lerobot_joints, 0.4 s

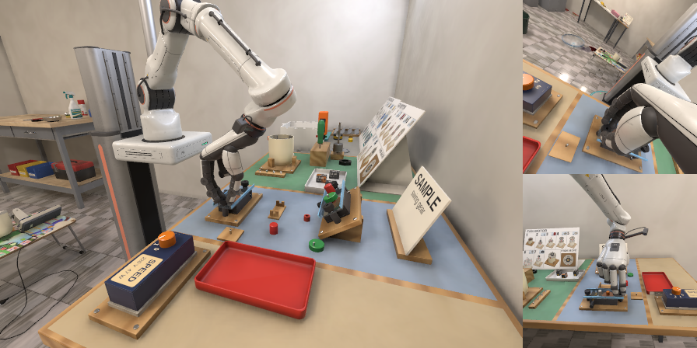R joints 27 46 81 -46 107 132, 488 -295 70, 0 -1 -100, -99 15 0, 13, tips 21 48 176, 34 82 177, 9 83 178, -14 58 84, -30 58 76. Torso joints 559. Base. Camera 775 -805 340, -31 89 -34, 95 32 -3
{"j1.pos": 27.4, "j2.pos": 46.0, "j3.pos": 80.9, "j4.pos": -45.9, "j5.pos": 107.4, "j6.pos": 131.5, "grip.pos": 10, "thumb_x.pos": 21.4, "thumb_y.pos": 48.1, "thumb_z.pos": 175.9, "index_x.pos": 33.9, "index_y.pos": 82.4, "index_z.pos": 177.2, "middle_x.pos": 9.2, "middle_y.pos": 83.4, "middle_z.pos": 178.1, "ring_x.pos": -13.7, "ring_y.pos": 58.2, "ring_z.pos": 84.3, "little_x.pos": -30.2, "little_y.pos": 57.7, "little_z.pos": 76.4, "t1.pos": 559.1, "forward.pos": 0.0, "left.pos": 0.0, "turn_left.pos": 0.0}

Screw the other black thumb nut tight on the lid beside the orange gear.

{"j1.pos": 37.5, "j2.pos": 48.9, "j3.pos": 75.7, "j4.pos": -24.2, "j5.pos": 110.4, "j6.pos": 160.2, "grip.pos": 0, "thumb_x.pos": 22.1, "thumb_y.pos": 49.7, "thumb_z.pos": 175.4, "index_x.pos": 34.0, "index_y.pos": 81.1, "index_z.pos": 177.0, "middle_x.pos": 9.1, "middle_y.pos": 81.2, "middle_z.pos": 177.6, "ring_x.pos": -14.1, "ring_y.pos": 58.5, "ring_z.pos": 83.2, "little_x.pos": -30.3, "little_y.pos": 58.3, "little_z.pos": 75.9, "t1.pos": 559.0, "forward.pos": 0.0, "left.pos": 0.0, "turn_left.pos": 0.0}
